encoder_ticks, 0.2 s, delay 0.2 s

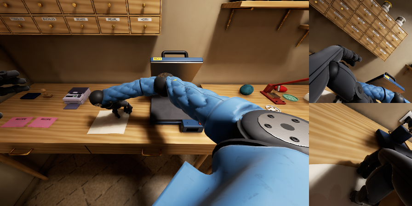R joints 91 23 -98 72 -123 101 -49, 637 -250 16, 0 0 -100, 17 -99 0, 40, tips 17 18 123, 26 75 124, 6 75 124, -15 75 121. L joints 56 22 -18 110 90 -60 52, 521 36 366, -34 -93 -15, -91 37 -18, 96, tips 17 13 122, 29 -106 124, 6 -107 125, -18 -107 121. Torso joints 252. Camera 161 -59 503, 54 -54 -65, -70 -71 0
3086,2313,934,2867,653,3199,1490,40,17,18,123,26,75,124,6,75,124,-15,75,121,2680,2300,1846,3295,3075,1368,2637,96,17,13,122,29,-106,124,6,-107,125,-18,-107,121,252

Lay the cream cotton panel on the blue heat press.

3069,2358,958,2892,697,3266,1607,40,17,19,123,26,75,124,6,76,124,-15,75,121,2681,2300,1845,3295,3075,1368,2638,96,17,13,122,29,-106,124,6,-107,125,-18,-107,121,252
